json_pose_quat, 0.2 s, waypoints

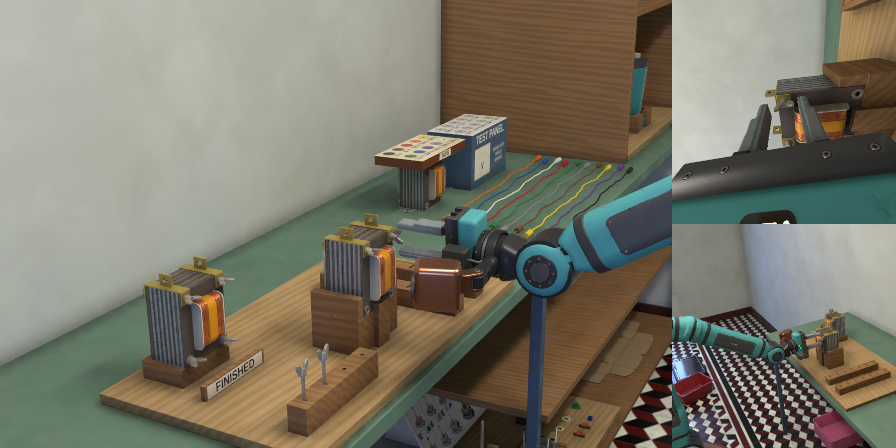R 728 107 182, 99 15 1, 3 -12 -99, 34. Base. Camera -61 1214 653, 61 -73 -31, -77 -64 -3
{"arm": {"position": [0.728, 0.107, 0.182], "rotation": [0.510, -0.560, 0.426, -0.494], "gripper": 0.034}, "base": [0.000, 0.000, 0.000]}

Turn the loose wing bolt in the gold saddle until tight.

{"arm": {"position": [0.729, 0.107, 0.182], "rotation": [0.313, -0.672, 0.217, -0.635]}}
